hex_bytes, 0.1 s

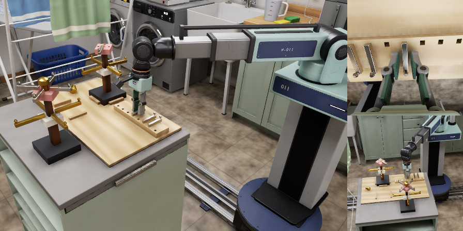R -105 584 965, -7 99 -7, -69 0 73, 20. Base. Camera 635, 2 53 85, 100 -4 0

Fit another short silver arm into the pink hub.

800800800800800800CB0800800800
